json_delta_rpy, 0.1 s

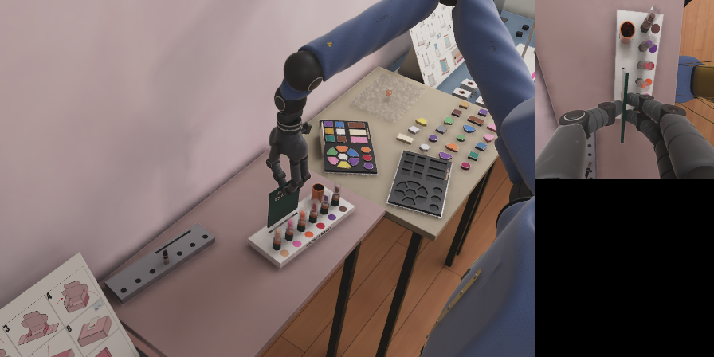R 669 -193 170, -4 2 -100, -98 19 5, 0, tips 0 -12 175, 15 9 177, -15 9 177. Camera 106 819 1211, 39 -64 -66, -83 -56 4

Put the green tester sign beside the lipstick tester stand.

{"arm": {"position": {"x": 0.7, "y": 0.9, "z": -1.8}}}
